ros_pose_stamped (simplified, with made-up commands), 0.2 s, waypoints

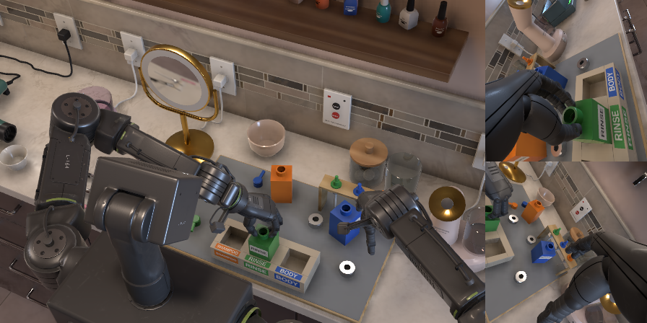R 420 -219 1134, 0 0 -100, 87 50 0, 81, tips 13 -11 103, 20 89 104, 5 90 105, -8 33 56, -18 33 51. L 424 6 984, 5 0 -100, -52 86 -2, 19, tips 13 -22 104, 20 -54 105, 6 -53 105, -9 -36 47, -18 -35 43. Base. Camera -331 -415 2192, 57 34 -75, 46 -89 -6
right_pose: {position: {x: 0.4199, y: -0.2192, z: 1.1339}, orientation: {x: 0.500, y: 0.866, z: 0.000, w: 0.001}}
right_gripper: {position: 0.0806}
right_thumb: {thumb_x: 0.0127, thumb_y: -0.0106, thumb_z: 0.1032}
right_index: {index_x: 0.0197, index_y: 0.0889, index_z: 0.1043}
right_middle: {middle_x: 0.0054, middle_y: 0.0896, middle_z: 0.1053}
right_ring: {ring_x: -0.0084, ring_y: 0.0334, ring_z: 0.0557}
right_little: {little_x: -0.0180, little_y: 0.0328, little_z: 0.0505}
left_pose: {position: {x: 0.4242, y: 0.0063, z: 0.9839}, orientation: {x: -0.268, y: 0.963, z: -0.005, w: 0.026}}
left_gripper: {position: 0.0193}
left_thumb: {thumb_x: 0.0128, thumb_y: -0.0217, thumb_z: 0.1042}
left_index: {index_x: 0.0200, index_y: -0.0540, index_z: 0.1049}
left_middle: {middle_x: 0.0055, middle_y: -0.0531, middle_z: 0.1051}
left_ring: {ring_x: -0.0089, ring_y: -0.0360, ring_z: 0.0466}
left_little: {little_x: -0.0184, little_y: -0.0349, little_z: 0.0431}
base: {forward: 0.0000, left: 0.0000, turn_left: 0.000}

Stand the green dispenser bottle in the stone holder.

right_pose: {position: {x: 0.4198, y: -0.2192, z: 1.1340}, orientation: {x: 0.500, y: 0.866, z: 0.000, w: 0.001}}
right_thumb: {thumb_x: 0.0125, thumb_y: -0.0103, thumb_z: 0.1033}
right_index: {index_x: 0.0198, index_y: 0.0890, index_z: 0.1043}
right_middle: {middle_x: 0.0055, middle_y: 0.0896, middle_z: 0.1053}
right_ring: {ring_x: -0.0085, ring_y: 0.0338, ring_z: 0.0559}
right_little: {little_x: -0.0178, little_y: 0.0329, little_z: 0.0505}
left_pose: {position: {x: 0.4236, y: 0.0059, z: 0.9837}, orientation: {x: -0.266, y: 0.964, z: -0.005, w: 0.026}}
left_gripper: {position: 0.0043}
left_thumb: {thumb_x: 0.0129, thumb_y: -0.0319, thumb_z: 0.1021}
left_index: {index_x: 0.0197, index_y: -0.0506, index_z: 0.1043}
left_middle: {middle_x: 0.0053, middle_y: -0.0467, middle_z: 0.1027}
left_ring: {ring_x: -0.0091, ring_y: -0.0362, ring_z: 0.0463}
left_little: {little_x: -0.0179, little_y: -0.0340, little_z: 0.0438}
base: {forward: 0.0000, left: -0.0001, turn_left: 0.000}
